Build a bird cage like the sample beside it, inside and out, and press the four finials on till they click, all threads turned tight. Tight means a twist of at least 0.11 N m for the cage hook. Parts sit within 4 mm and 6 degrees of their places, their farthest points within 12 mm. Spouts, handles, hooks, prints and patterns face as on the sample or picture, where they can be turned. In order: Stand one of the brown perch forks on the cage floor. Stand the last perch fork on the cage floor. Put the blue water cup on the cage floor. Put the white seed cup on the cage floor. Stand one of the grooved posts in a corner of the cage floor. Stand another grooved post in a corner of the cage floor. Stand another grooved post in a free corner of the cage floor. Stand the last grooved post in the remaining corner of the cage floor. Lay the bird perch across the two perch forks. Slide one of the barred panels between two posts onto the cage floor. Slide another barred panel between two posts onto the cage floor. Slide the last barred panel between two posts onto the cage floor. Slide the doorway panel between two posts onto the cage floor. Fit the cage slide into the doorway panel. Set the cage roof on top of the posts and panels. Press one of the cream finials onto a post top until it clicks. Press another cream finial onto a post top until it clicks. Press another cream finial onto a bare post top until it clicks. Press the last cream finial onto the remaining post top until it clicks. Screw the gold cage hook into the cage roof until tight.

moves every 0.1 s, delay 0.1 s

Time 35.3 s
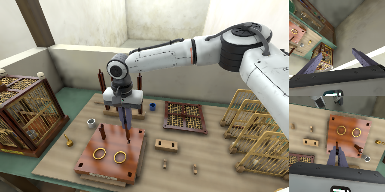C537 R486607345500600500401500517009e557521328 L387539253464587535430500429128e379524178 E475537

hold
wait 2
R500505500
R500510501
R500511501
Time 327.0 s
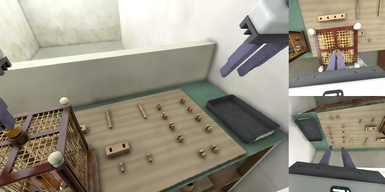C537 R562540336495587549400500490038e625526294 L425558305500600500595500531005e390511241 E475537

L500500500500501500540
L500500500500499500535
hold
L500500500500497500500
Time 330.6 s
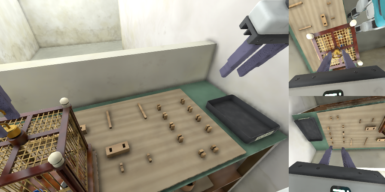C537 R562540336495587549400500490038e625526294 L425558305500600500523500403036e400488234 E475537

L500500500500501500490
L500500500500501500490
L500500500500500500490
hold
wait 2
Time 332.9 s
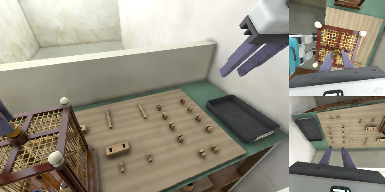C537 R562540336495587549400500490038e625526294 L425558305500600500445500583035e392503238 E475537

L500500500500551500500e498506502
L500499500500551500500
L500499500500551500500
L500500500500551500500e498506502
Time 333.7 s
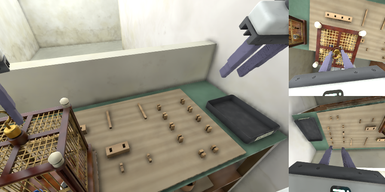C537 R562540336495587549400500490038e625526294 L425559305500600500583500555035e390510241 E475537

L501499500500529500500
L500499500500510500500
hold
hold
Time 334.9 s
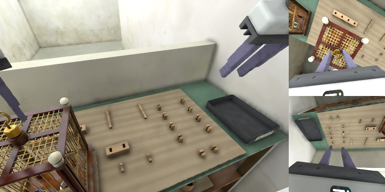C537 R562540336495587549400500490038e625526294 L425558305500600500550500587048e390509240 E475537

L500500500500449500500
L500500500500449500500e502492497
L500500500500449500500
L500500500500450500500e503491497
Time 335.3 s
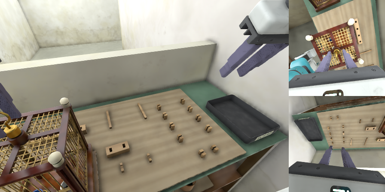C537 R562540336495587549400500490038e625526294 L425558305500600500474500596048e391505239 E475537

L500500500500450500500
L500500500500449500500
L500500500500449500500e504491497
L500500500500449500500
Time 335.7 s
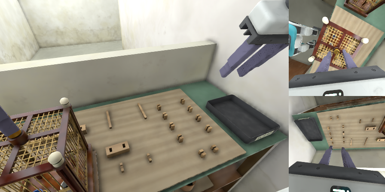C537 R562540336495587549400500490038e625526294 L425559305500600500413500550048e392502238 E475537

L501500499500449500500
L500500500500449500500e504490496
L500500500500449500500
L500499500501449500500e505490496
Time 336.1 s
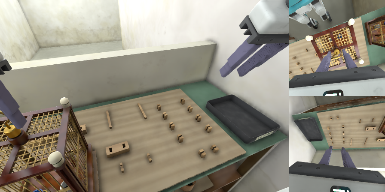C537 R562540336495587549400500490038e625526294 L425558305500600500404500474048e394498237 E475537

L500500500500450500500
L500500500500450499500e506490497
L500500500501449499500
L500500500500449500500
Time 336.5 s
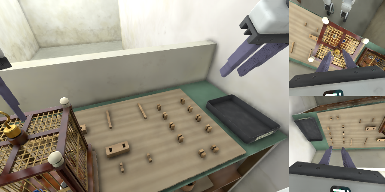C537 R562540336495587549400500490038e625526294 L425558305500600500450500413048e397493235 E475537

L500500500500449500500e508488498
L500500500500453500500
L500500499500471500500
L500500500
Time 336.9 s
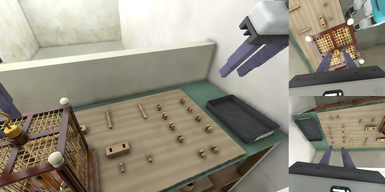C537 R562540336495587549400500490038e625526294 L425559305500600500519500402048e400489234 E475537

hold
L500500500500500500460
L500500500500500500460
L500500500500500500460
hold
L500500500500500500460
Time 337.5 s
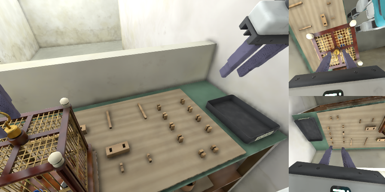C537 R562540336495587549400500490038e625526294 L425559305500600500523500403040e400489234 E475537

hold
hold
hold
hold
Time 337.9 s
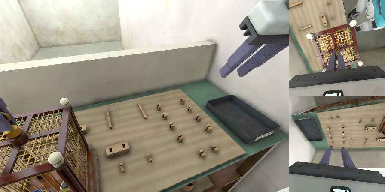C537 R562540336495587549400500490038e625526294 L425559305500600500523500403007e400489234 E475537

hold
hold
hold
L500500500500522500500
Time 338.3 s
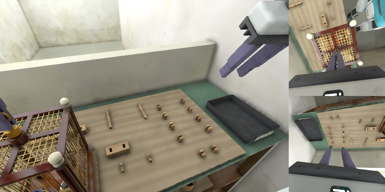C537 R562540336495587549400500490038e625526294 L425559305500600500523500403005e400489234 E475537

L500500500500544500500e494508502
L500500500500550500500
L500500500500551500500
L500500500500551500500e494510502
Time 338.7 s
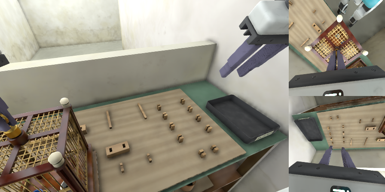C537 R562540336495587549400500490038e625526294 L425559305500600500471500404005e398492235 E475537

L500500500500551500500
L500500500500551500500
L500500500500551500500e496508503
L500500500500551500500
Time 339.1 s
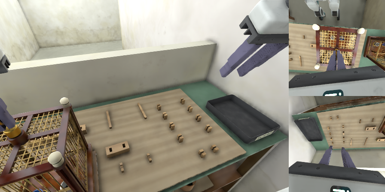C537 R562540336495587549400500490038e625526294 L425558305500600500412500453005e395497236 E475537

L500500500500551500500
L500500500500551500500e497507503
L500500500500550500500
L500500500500550500500
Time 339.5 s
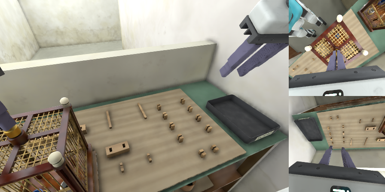C537 R562540336495587549400500490038e625526294 L425558305500600500404500530005e393500237 E475537

L500500500500551500500e497508503
L500500500500551500500
L501500500500551500500
L500500500500551500500e498506502
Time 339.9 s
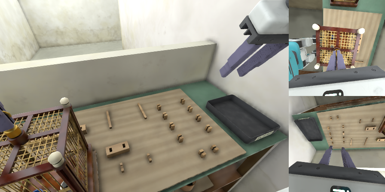C537 R562540336495587549400500490038e625526294 L425558305500600500453500588005e392504239 E475537

L500500500500551500500
L500500500500551500500
L500499500500551500500e499506502
L500499500500551500500
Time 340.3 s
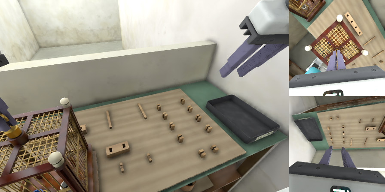C537 R562540336495587549400500490038e625526294 L425559305500600500529500596005e391508240 E475537

L501499500500551500500
L500500500500551500500e499505502
L500500500500547500540
L500499500500529500540
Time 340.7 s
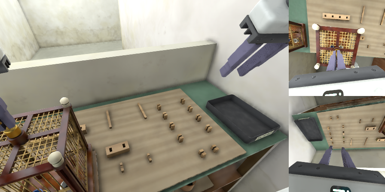C537 R562540336495587549400500490038e625526294 L425558305500600500588500547005e390510241 E475537

L500499500500510500540
L500499500500501500540
L500500500500500500540
hold
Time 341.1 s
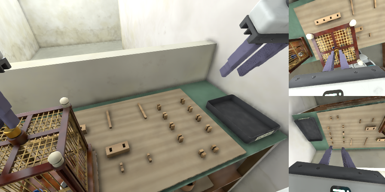C537 R562540336495587549400500490038e625526294 L425558305500600500597500522019e390511241 E475537

hold
hold
L500500499500496500500
L500500500500478500500
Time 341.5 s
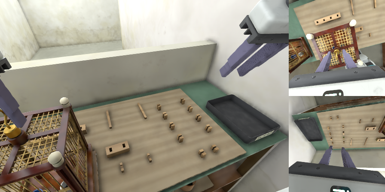C537 R562540336495587549400500490038e625526294 L425558305500600500597500522048e390511242 E475537

L500500500500459500500e501493497
L501500500500451500500
L500499500500449500500
L500500500500449500500e502491497
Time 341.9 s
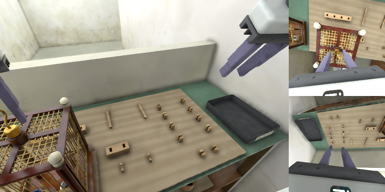C537 R562540336495587549400500490038e625526294 L425558305500600500573500568048e390509241 E475537

L500500500500449500500
L500500500500449500500
L500500500500449500500e502492497
L500500500500449500500
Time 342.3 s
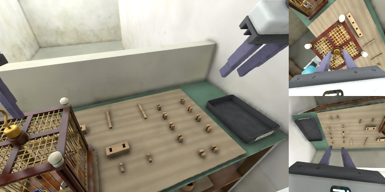C537 R562540336495587549400500490038e625526294 L425558305500600500503500600048e391507240 E475537

L500500500500449500500
L500500500500449500500e503491497
L500500500500450500500
L500499500500450500500
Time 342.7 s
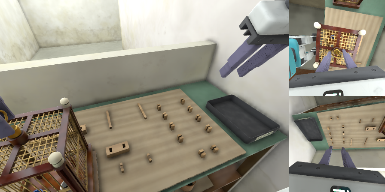C537 R562540336495587549400500490038e625526294 L425559305500600500431500573048e392503238 E475537

L500500500500449500500e504491497
L500500500500449500500
L501500500500449500500e505490496
L500500500500449500500
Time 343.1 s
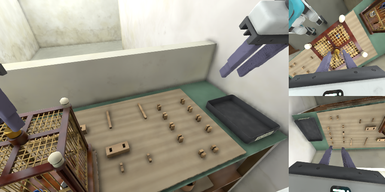C537 R562540336495587549400500490038e625526294 L425558305500600500400500503048e394499237 E475537

L500499500500449500500
L500500500500449500500e505490496
L500500500500450500500
L500500500501450500500e506489496
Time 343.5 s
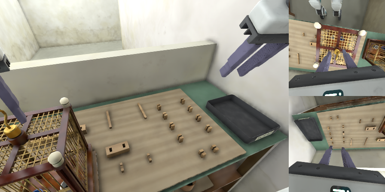C537 R562540336495587549400500490038e625526294 L425558305500600500427500431048e396495236 E475537

L500500500501449500500
L500500499500449499500e507489496
L500500500500453499500
L500500500500471500500
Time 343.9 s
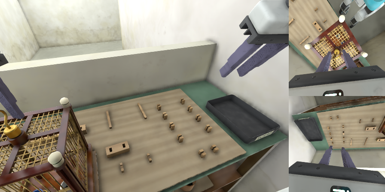C537 R562540336495587549400500490038e625526294 L425558305500600500497500400048e399490234 E475537

L500500500
L500500500500499500500
L500500500500500500460
L500500500500500500460
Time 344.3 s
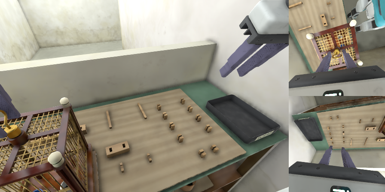C537 R562540336495587549400500490038e625526294 L425558305500600500523500403048e400489234 E475537

L500500500500500500460
L500500500500500500460
L500500500500500500490
L500500500500500500490
L500500500500500500490
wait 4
L500500500500522500500
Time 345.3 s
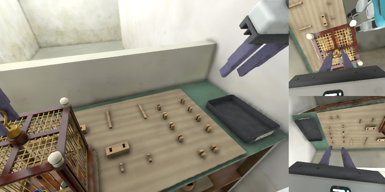C537 R562540336495587549400500490038e625526294 L425558305500600500523500403035e400489234 E475537

L500500500500544500500e493509502
L500500500500550500500
L500500500500551500500e493510503
L500500500500551500500
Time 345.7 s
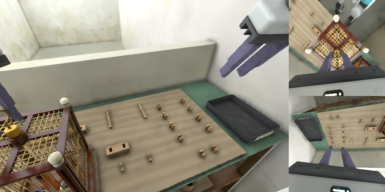C537 R562540336495587549400500490038e625526294 L425558305500600500462500408035e397492235 E475537

L500500500500551500500e495509503
L500500500500551500500
L500500500500551500500
L500500500500551500500e496508503
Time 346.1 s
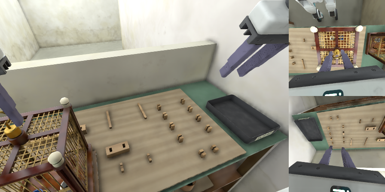C537 R562540336495587549400500490038e625526294 L425558305500600500407500462035e395496236 E475537

L500500500500550500500
L500500500500550500500
L500500500500551500500e497508503
L500500500500551500500
